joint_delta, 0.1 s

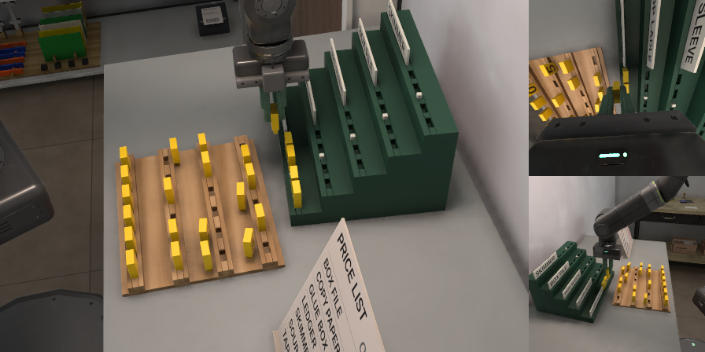R joints 23 44 80 0 56 -84, 525 -269 131, -1 0 -100, 87 -49 -1, 11. Torso joints 527. Base. Camera 49 -1020 901, 36 60 -72, 82 -57 -6

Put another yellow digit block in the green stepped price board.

R501550405501540503489
